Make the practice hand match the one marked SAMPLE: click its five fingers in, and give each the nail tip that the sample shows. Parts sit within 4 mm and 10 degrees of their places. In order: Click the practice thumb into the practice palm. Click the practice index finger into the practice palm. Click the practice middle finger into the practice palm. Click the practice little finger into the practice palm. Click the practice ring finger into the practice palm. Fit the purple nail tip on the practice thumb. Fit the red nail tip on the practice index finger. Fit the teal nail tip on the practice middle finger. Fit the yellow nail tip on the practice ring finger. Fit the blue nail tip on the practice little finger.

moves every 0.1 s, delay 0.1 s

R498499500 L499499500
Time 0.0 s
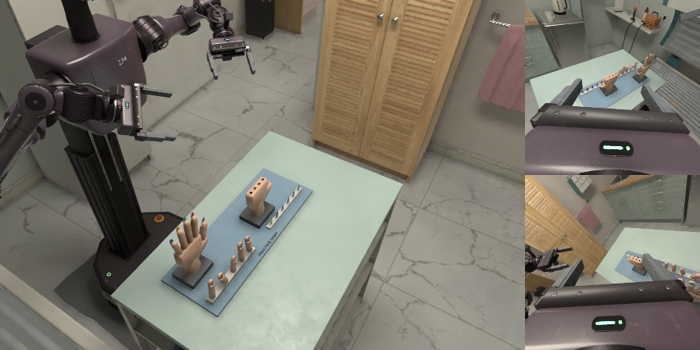C546 R442661456585541534515544411110e332680407 L476681533526541413405495470110e422691648

R499497500 L499497500
R499492500e501493500 L498492501e500492500
R499485501e499485500 L498485501e499484500
R498479501e500479500 L498479501e500478500
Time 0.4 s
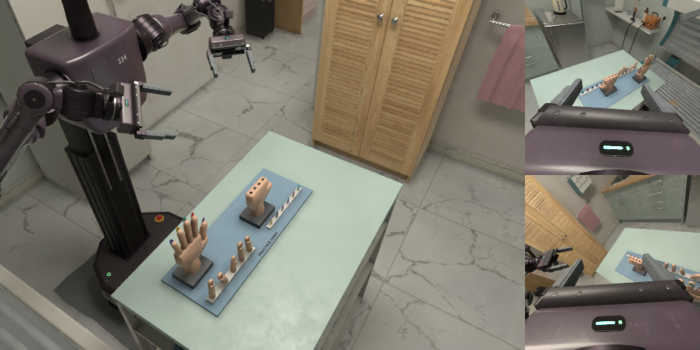C546 R442657456585541534515544411110e332676407 L476677533526541413405495470110e422687647

R498475501e504478499 L498475501e503476500
R498475500e505479499 L499474500e504476500
R499476500e504480499 L500476500e503477500
R499479500e502480500 L499479500e501478500
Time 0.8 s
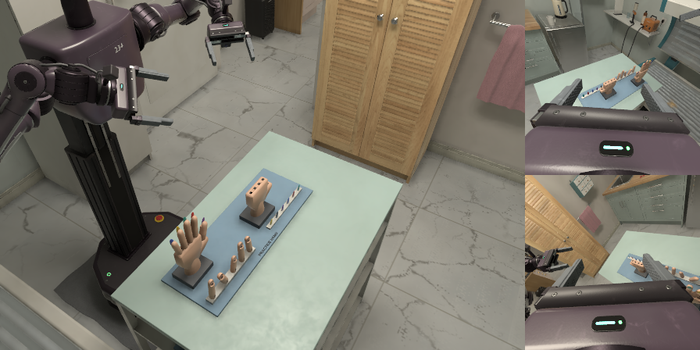C546 R442648456585541534515544411110e333669406 L476668533526541413405495470110e423680647

R499479501e501480500 L499479500e501478500
R498478501e501479500 L498477501e501478500
R498478501e501479500 L498478501e501478500
R498479500e500480500 L499479500e501478500
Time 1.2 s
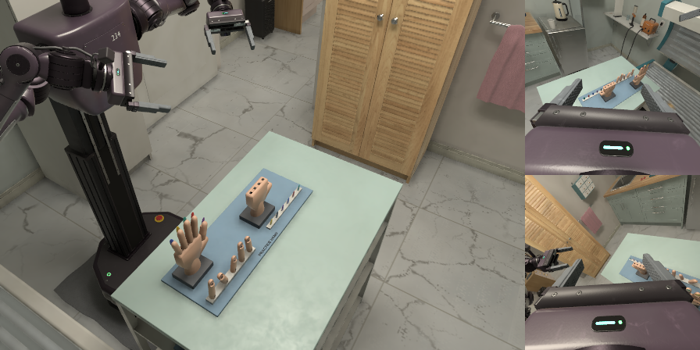C546 R442637456585541534515544411110e333657406 L476657533526541413405495470110e423668647

R499479500e500480500 L499479500e501478500
R499482500e498480501 L499482501e499479500
R498488500e495484501 L498488501e497484501
Re497493501 Le498492501
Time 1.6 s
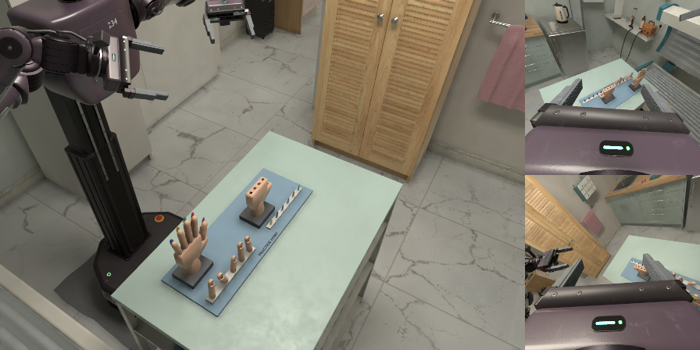C546 R442630456585541534514544411110e332649407 L476650533526541413405495470110e422660648

hold
hold
L500499500
hold
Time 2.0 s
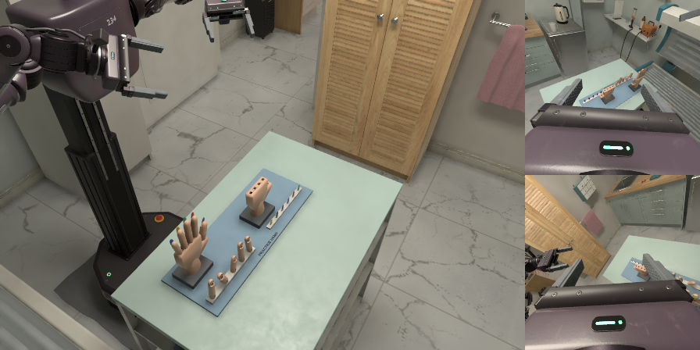C546 R442630456585541534514544411110e332649407 L476650533526541413405495470110e422660648

B500501500
R498499501 B502506499
B506515498
B511525498
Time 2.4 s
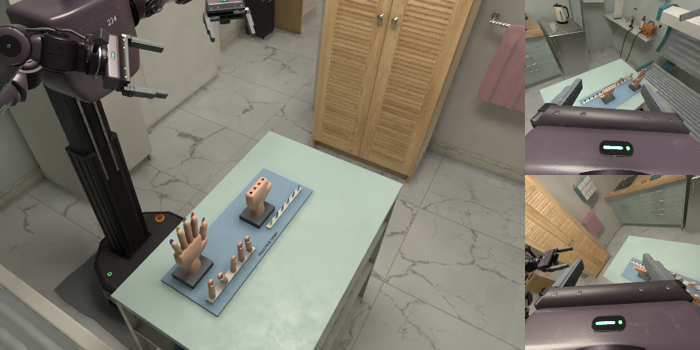C546 R442630456585541534514544411110e332648407 L476649533526541413405496470110e423660648

B515534497
B518542496
B520549495
B522553495
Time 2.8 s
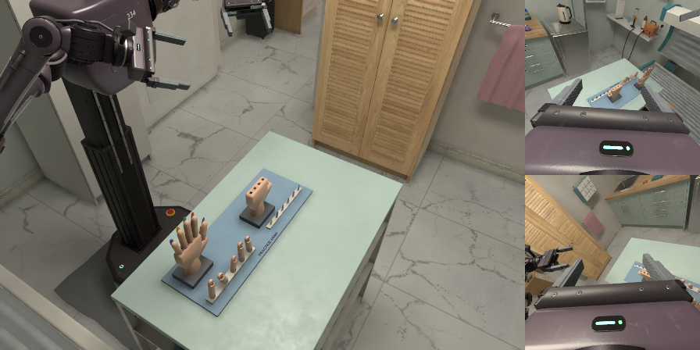C546 R458630469585541533513544411110e348649421 L494650545525541412404495471110e441660661

B523556494
B524557494
B524556494
B523553495
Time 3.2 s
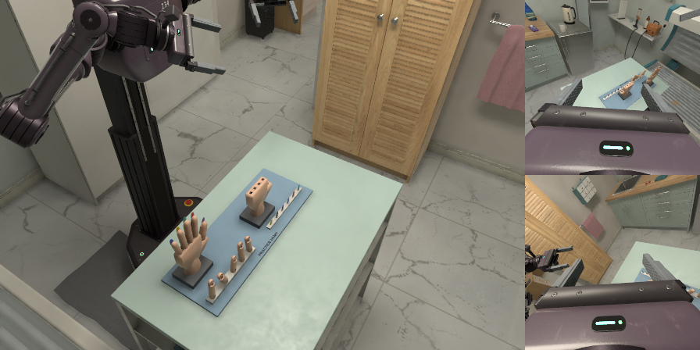C546 R475630482586541531512544411110e361648434 L512650558523541412404495473110e458660672

B521550495
B518544495
B515537496
B512528497
